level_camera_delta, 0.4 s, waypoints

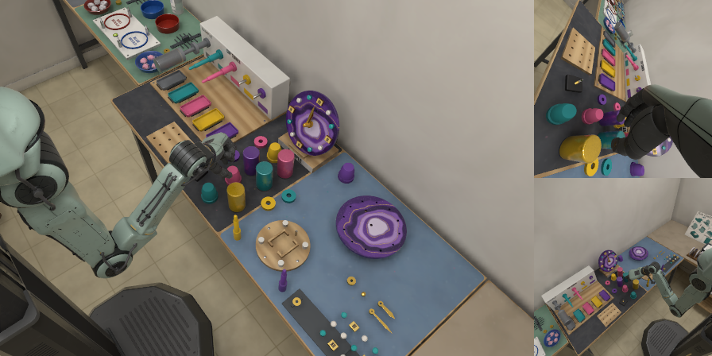R -105 1027 751, 44 90 5, -7 -2 100, 34, tips 19 30 149, 31 83 150, 8 83 149, -13 48 80. Base. Camera 1210, 1 82 57, 100 -1 0

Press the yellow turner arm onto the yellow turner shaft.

R518501409511536530501i500500499m500500500r500499499 B500500500
